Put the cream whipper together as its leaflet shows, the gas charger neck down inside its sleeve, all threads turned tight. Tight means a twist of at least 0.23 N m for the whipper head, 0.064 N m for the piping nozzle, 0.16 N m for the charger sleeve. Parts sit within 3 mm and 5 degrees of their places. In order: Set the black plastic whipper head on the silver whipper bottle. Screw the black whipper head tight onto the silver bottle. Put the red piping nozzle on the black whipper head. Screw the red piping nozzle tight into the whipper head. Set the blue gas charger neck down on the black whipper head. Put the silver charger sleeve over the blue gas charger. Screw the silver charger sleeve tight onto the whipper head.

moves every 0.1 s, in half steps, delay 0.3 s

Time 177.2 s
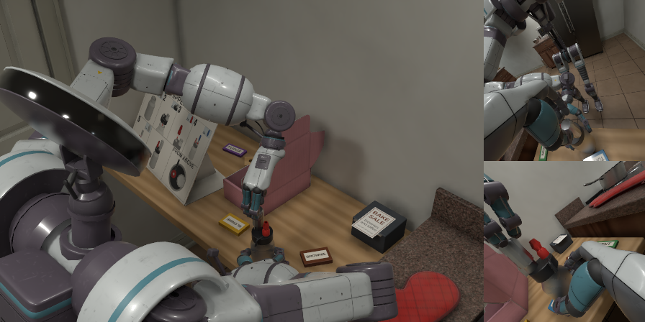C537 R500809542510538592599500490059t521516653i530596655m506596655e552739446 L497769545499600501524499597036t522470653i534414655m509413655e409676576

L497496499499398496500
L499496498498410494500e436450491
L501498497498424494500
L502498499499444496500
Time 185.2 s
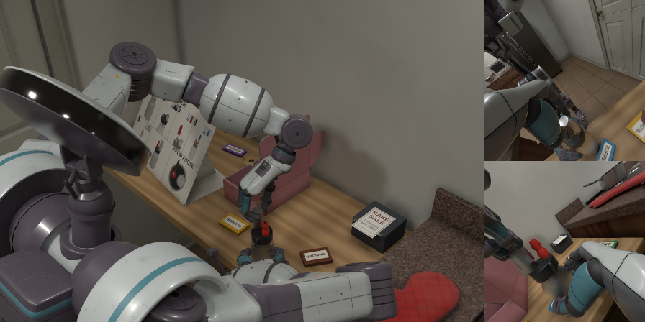C537 R501809542510538592599500489059t522516653i530596655m506596655e552739446 L498773545501600498586500550021t526464653i533421655m508425654e421679573

hold
Lt492469489
R500500500t503528495i500482497m500491498 Lt496476492i497515495m500509496
Rt501511499i500493499m500497499 Lt497491498i499506499m500504499
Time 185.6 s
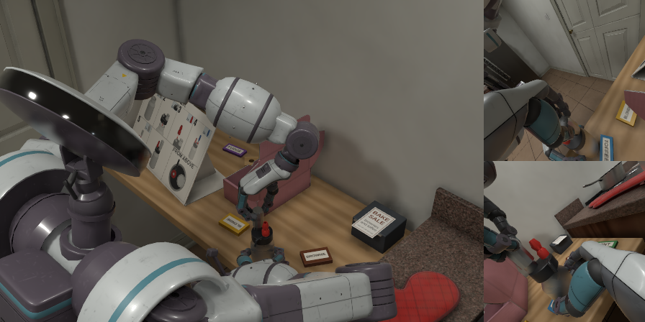C537 R500809541511538592599499489060t522516653i530596655m506596654e552739446 L498773545500600500595500530020t528463653i535422655m508425654e427676571

Rt500499500i500501500m500501500 L500498500500504500500t500501500i500499500m501500500
Lm500499500
Ri500501500m500501500 L500500500t499500500
Rt501500500m500501500 Lt499500500i500499500m500499500
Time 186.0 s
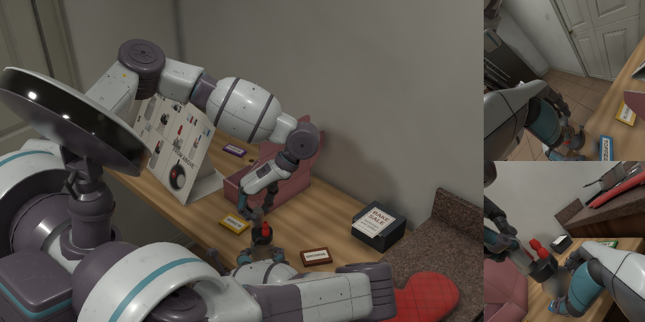C537 R501809542510538592599500489061t522515653i530596655m506596654e551740446 L498773545500600500595500530021t529464653i535421655m507424654e427676571

Rt500498500i500502500m500503500 L500498500t499501500i500498500m500497500
Rt500495500i500506500m500507500 L500482500t497505499i499493499m500491499
Rt500493500i500510500m500509500 L500464500500498500500t494510499i499491499m501488500
Rt500493500i500510500m500510500 L499438498t492510499e490464500
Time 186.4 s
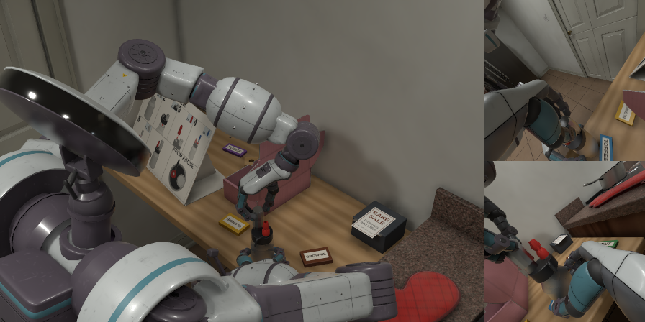C537 R500809542510538592599500490065t522513653i530599655m506598654e552739446 L498773545500600500596500529025t529466654i535419655m508423654e427676571

Rt500492500i500510500m500510500 L499422498t495504500e488454496
Rt500492500i500510500m500510500 L502408499t498499500e485450496
Rt500490500i500510500m500510500 L500406500e485452496
Rt500492500i500508500m500508500 L499422498e488462496
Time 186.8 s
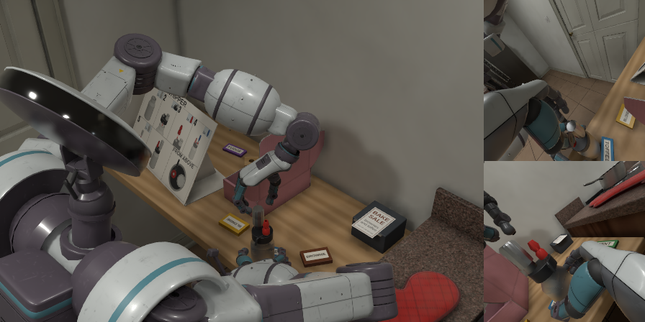C537 R500810542509538592599500490083t522506653i530610655m506609654e552739446 L498764545500600500596500529045t522476653i534410654m508411654e426672571

Ri500504500m500505500 L498438501e491470497
L501464502
R499502498
R494492487
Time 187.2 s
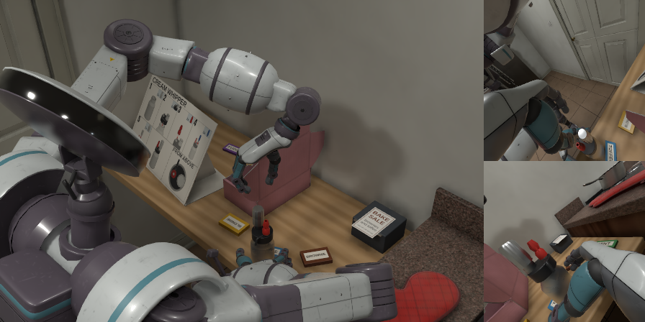C537 R500809541509538592599500490107t522494653i530622655m506621654e552739446 L498746545500600500596500529044t521474653i534410654m509410654e423662570

R488482472
R481472450
R477468434
R484470419 L499498498
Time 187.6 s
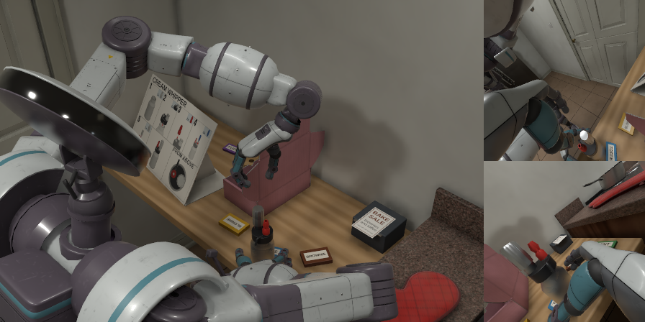C537 R499808540509538592599500490108t522494653i530622655m506622654e552739446 L498743545500600500596500529044t521474653i534410654m509410654e422660570

R495478414
R504486425
R507494439
R506498467
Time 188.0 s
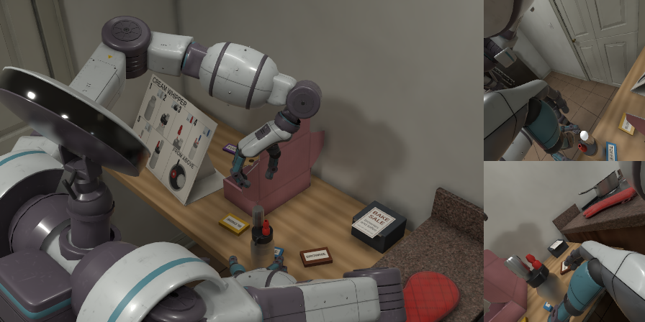C537 R496802525509539592599500490108t522494653i530622655m506622654e555738441 L498743545500600500596500529044t521474653i534410654m509410654e422660570

R501500487
hold
hold
hold
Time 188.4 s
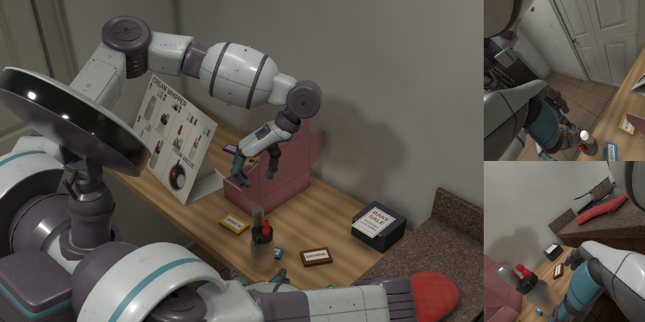C537 R497801514509538592599500490108t522494653i530622655m506622654e559738435 L498743545500600500596500529044t521474653i534410654m509410654e422660570

hold
hold
hold
hold
hold
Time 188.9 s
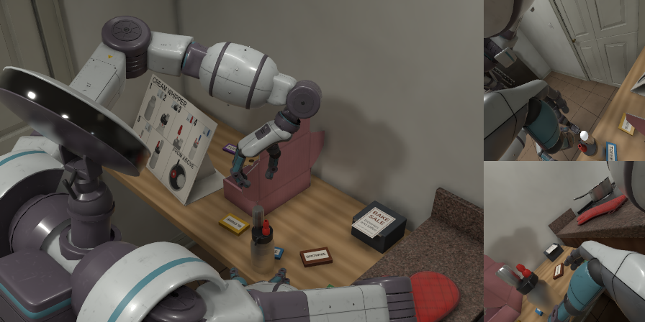C537 R497801515509538592599500490108t522494653i530622655m506622654e559738435 L498743545500600500596500529044t521474653i534410654m509410654e422660570

hold
hold
hold
hold
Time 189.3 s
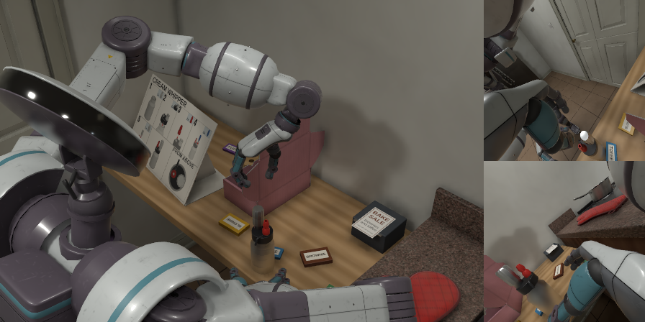C537 R497801515509538592599500490108t522494653i530622655m506622654e559738435 L498743545500600500596500529044t521474653i534410654m509410654e422660570

hold
hold
hold
hold
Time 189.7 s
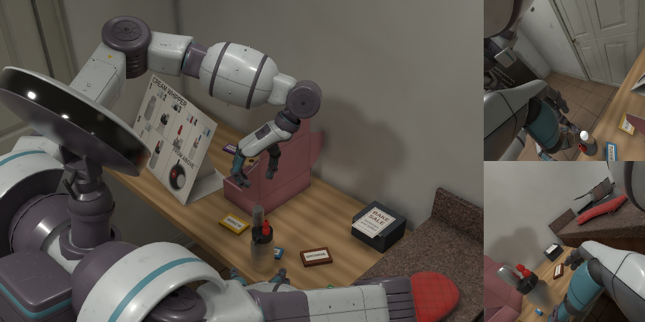C537 R497801515509538592599500490108t522494653i530622655m506622654e559738435 L498743545500600500596500529044t521474653i534410654m509410654e422660570

done
